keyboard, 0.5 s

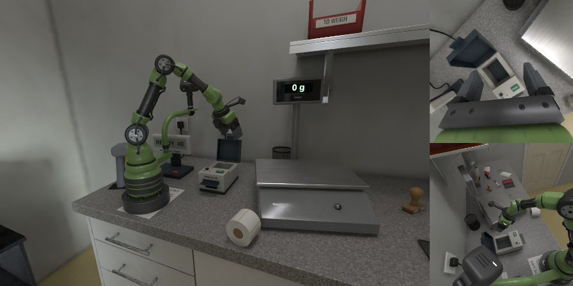R 59 183 865, 36 87 33, 60 6 -80, 78. Camera 419, -1 25 97, 100 5 0

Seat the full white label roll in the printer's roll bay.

> d2 f28 s131 k2 e25
